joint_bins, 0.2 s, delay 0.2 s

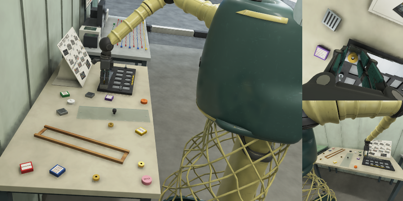R joints 103 45 40 95 -82 -50 -153, 742 -349 72, 0 1 -100, 27 -96 -1, 39. Torso joints 841. Base. Camera 232 1157 835, 12 -87 -48, -97 -20 13

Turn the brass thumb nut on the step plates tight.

128 128 128 128 128 128 127 34 128 128 128 128
